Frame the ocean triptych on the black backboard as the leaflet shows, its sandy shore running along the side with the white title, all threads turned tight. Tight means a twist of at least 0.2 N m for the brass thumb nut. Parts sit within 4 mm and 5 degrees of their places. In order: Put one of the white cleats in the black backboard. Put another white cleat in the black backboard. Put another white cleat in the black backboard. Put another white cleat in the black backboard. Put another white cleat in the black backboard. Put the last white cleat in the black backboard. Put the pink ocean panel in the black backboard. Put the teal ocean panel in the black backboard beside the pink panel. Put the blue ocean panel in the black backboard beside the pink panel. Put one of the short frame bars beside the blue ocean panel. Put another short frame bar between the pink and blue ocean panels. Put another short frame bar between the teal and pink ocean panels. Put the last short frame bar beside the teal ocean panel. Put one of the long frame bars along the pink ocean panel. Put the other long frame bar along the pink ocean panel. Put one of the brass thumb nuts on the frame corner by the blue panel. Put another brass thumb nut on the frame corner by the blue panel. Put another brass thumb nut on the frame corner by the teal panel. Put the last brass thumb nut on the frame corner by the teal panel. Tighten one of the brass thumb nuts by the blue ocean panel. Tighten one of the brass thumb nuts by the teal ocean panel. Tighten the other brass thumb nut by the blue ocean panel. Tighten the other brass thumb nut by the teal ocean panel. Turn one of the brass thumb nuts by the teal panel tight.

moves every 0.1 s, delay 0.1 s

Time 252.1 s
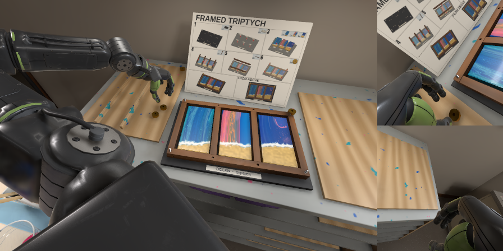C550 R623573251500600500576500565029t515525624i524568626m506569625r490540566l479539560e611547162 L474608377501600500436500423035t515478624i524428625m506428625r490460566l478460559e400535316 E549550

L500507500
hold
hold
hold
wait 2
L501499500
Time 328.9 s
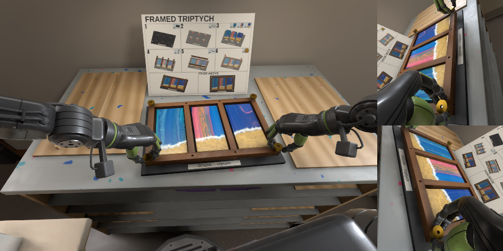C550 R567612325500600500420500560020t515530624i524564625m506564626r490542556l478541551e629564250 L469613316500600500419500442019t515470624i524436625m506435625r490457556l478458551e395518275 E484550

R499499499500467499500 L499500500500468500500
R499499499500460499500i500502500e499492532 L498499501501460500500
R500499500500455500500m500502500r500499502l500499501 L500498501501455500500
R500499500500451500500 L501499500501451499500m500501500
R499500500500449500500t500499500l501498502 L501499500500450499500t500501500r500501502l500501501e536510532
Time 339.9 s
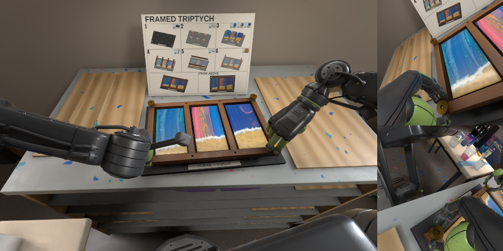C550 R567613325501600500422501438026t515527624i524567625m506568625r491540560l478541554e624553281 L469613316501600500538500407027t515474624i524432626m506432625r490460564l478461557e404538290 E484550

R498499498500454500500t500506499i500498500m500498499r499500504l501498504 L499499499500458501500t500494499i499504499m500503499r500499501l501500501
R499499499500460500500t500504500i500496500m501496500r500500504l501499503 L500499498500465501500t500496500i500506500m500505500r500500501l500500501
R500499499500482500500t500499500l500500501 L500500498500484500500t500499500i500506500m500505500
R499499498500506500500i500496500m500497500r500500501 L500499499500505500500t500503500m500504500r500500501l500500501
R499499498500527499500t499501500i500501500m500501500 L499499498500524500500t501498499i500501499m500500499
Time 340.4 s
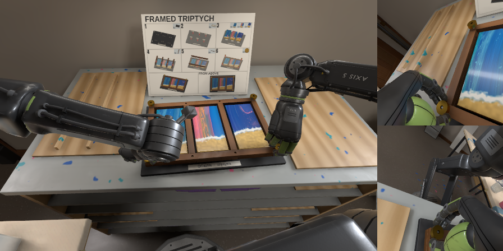C550 R567613325500600500470500405022t516528624i524564625m507565625r490540566l479539559e616547296 L469614316500600500579500439020t515472624i524438626m506436625r490460566l478461559e417543297 E484550

R500498499500541499500t500507499i500499500m500498500r500500499l500500499 L500499498500536500500t501492498i499503498m500502498r500499498l501500499e477487488
R500498499501546500500t500510498i499498499m500497499r500500497l501500497 L500499498500541501500t501487497i499505498m500504498r500500497l501500497
R500498499501547500500t501506499m500497499 L499499498500542501500
R500499499500547500500t502506498m500497498r500500497l501501497 L498499499500541500500m500505499r500500497l501500497e464492477
R499498499500547500500t502507498i499496499m500496498r500500497l501500497 L498499499500541500500t499490498i499507498m500506498r500500497
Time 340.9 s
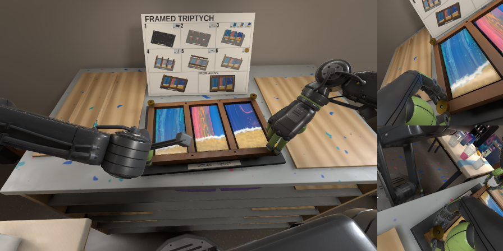C550 R567613325501600500412501453020t514530624i524564625m506565625r490540563l479539557e624553281 L469613316500600500522500402018t516470623i524437625m506436625r490460563l479461557e405538290 E484550

R499498499500547500500t502508498i499495499m500495498l500500498e510519454 L499499499500541500500l500500498
R500498498501547500500t502509498r500500497l500500498 L498499499500542500500r500500497l500500498
R499498498501546500500r500501497l500500498 L498499499500542500500e479488476
R499498498500540500500t502510497i499494498m499495498l500501498 L498499499500536499500r500500497l500499498
R499498499500523501500r500501498l500501498 L498499499500519499500
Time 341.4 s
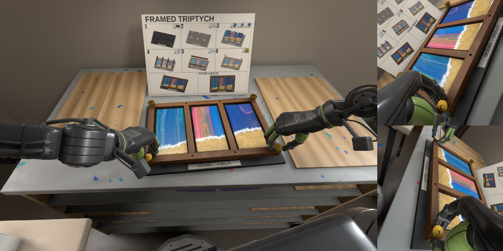C550 R567613325501600500407501537019t514530624i523564625m507564625r490540559l479539553e629562257 L469613316499600500448500415018t516470624i524438625m506437625r491460559l479461554e389534277 E484550

Rr500501498
Lr499499499l500499498
hold
Rr499501499l500501499
L499499500500500500500r500499499l500499499
R499497499
Lt499491497i499505498m500505498r500499499
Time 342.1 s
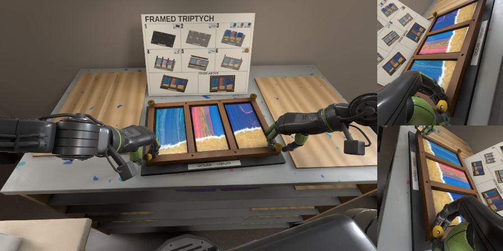C550 R567613325500600499413500549018t515531624i523564625m506564624r490542556l478541551e629563253 L469613316500600500439500421018t515470624i524438625m506437625r490458556l478458551e388532275 E484550

Lt499494498i499504499m500504499r500498499
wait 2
R499498499500496500500t501507498i500497499m500497499r500501500 L498499499500496500500t499495499i499503499m500502499
R499498499500490500500t500502500i500499500m500499500r500501500 L498500499500490500500t500499500i500501500m500501500r500501500
R499498499500476499500t500498500i500502500m500502500r500499500 L499500499500473500500t500502500i500498500m500499500e507510512
R499498499500461499500t500497500i500503500m500503500r500499500 L499500499500457499500t500504500i500496500m500497500
R499499500500454500500 L500500499500450499500t500503500e531510531
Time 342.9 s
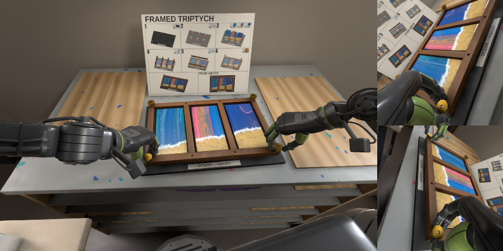C550 R567613325501600500405501532020t515530624i524565625m505565625r490542556l478541551e629562257 L469613316500600500456500410021t515471624i524436626m507435626r490458556l478458550e389534277 E484550

R499499500500454500500i500501500 L500499500500449500500
R499499500500454500500 L500499500500448500500e544507532
R499500499500453500500 L500499499500448500500r500502510l501503509
R499499499500453500500t500499500i500501500m500501500r500500503l500500503e482482542 L500499498500448500500t500495499i499503499m500503499r500502509l501503508e544512524
R498499499500453500500m501501500r500499510l501498509 L500499498500453500500t500496500i500505500m500505500r500501509l501502508
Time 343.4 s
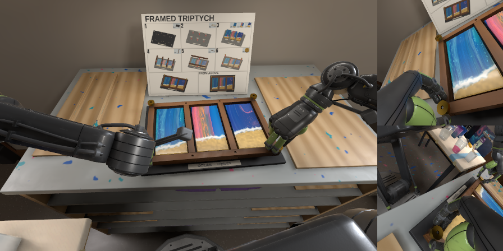C550 R567612325501600500414501448025t515527624i524566625m506567625r490542556l478541551e624554280 L469613316501600500548500412026t515474624i524433625m507433625r490459558l478459552e408540292 E484550

R498499499500454500500t500504500i500499500m501499500r500499508l501498507 L500499498500475501500l500500503
R499499498500458500500t500508498i500496499m500496499r500500503l501499502 L500500498499499501500t501502501i500503501m500504501
R499498498500477500500t500503500i500497500m500496500r500500502l500500502 L499500499499524500500t501498500i499500500m500501500
R499498498500501499500t499497501i500497501m500496501 L499500498500543500500t501493498i499502498m499502498r500500498l500499498e473487486
R499499498500523499500i500502501m500497501 L500499497500550500500t501487497i499504498m499503498r500500497l501500497
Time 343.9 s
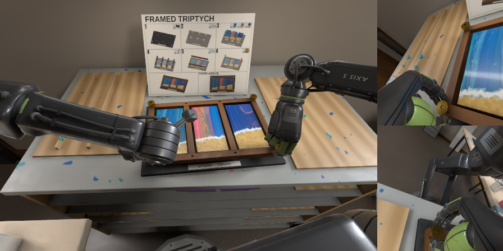C550 R567613325500600500472500404021t516529624i524565625m506564624r490541564l479539558e616548296 L469614316500600500569500428021t515473625i524437626m507437626r490460566l479461560e414543295 E484550

R500499499500538500500t499501500i500501500m500501500 L500499498500552500500t500488497i500506498m500504498l501500497
R501499499500544500500t500508498i499497499m500498499r500500499l500500499 L500499499500552500500i499508498m500505498r500500497l501500497e457492469
R500499499501545500500t501513497i499493498m500495498r500500497l500500497 L499499499500551500500t499490497m500506498r500500497
R500498499501544500500t502515496i499493498l501500497 L499499498500550500500l500500498e468490469
R500498499500544500500m500494498r500500497 L499499498500548500500r500500497l500500498
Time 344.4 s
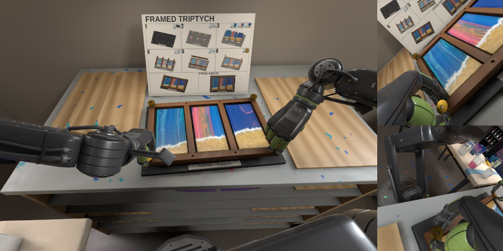C550 R567613325501600500419501441020t514528624i523563625m506563625r490540565l478539559e624553282 L469614316499600499482499402018t515470624i524437625m506437625r490460562l479461556e393537282 E484550

R499498498500543500500r500500497l501501498e510519458 L499498498500531499500m500505498l500500498
R499498498501542500500l501500498
R499497498501528501500r500500497l500500498 L501499497t500489497r500499497l500499498
Rl500500498
R498498499500502500500r500501497l500500498
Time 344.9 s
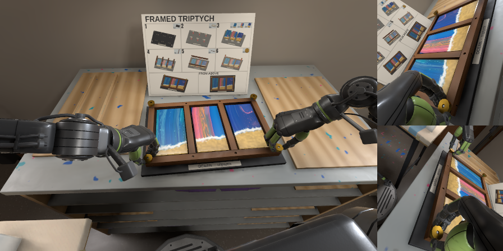C550 R567613325500600499400500510018t514529624i523563625m507562625r490540561l479540555e628561262 L469614316499600500439500420018t516470624i522434626m506440624r491460559l479460553e387533275 E484550

hold
Rr500501498l500501498 Lr499499499l500499499
R499498498501499500500t502511497i500496499m499496498
R499498498501496500500t501504499i500499499m500498499l501500500 L501500497
R499498498500491500500t500499500i500501500m500501500r500500501l500499501 L502501496
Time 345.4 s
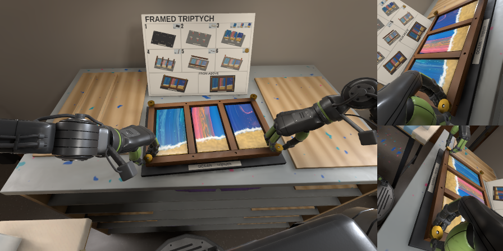C550 R567613325500600499401500512018t514529624i523563625m506562625r490541557l478541552e628561262 L469614316500600500439500420018t517470624i523434626m506440624r490458556l478459551e387533274 E484550

R499498498500480500500t500497500i500503500m501503500
R500498498500470500500t500497500i500504500m500504500
R500499499500465499500i500503500
R500499499500464500500i500501500m500503500r500499502l501500502
R499499499500464500500i500501501r500500503l500500503
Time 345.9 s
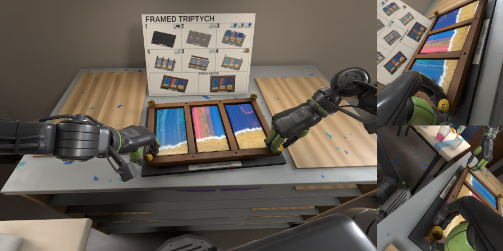C550 R567613325501600500405501470026t514526624i524567625m507566625r490541558l478540553e627556273 L469614316500600501440501420018t517470624i522434626m506440624r490458556l478459551e388534275 E484550

R499499499500465500500t501500500m500502500r500500504l500500503
R499499499500464500500r500500504l500500503e485486531
R499499499500465500500r500499505l501499504
R499499499501464500500t501505499i500498499m500498499r500499503l501500503
R500499498500466500500t500503500i500496500m500497500r500500502l500500502
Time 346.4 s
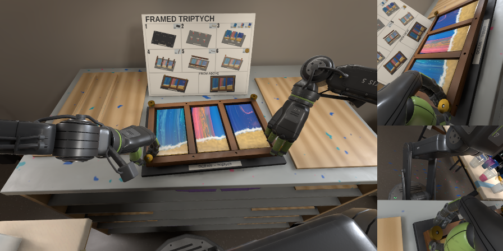C550 R567613325500600500444500417028t515525624i524568626m507568625r490540564l478539558e620549290 L469614316500600501440501420018t517470624i522434626m506440624r490458556l478459551e388534274 E484550

Rt500504500i500495500m500496500
R500499499500501499500t500498501m500496501
R500499499501522499500t500498500i500496500m500496500
R500499499501537500500t500502500i500499500m499500500
R500498499500545500500t500507499i499497499m500499499r500500499l501500499
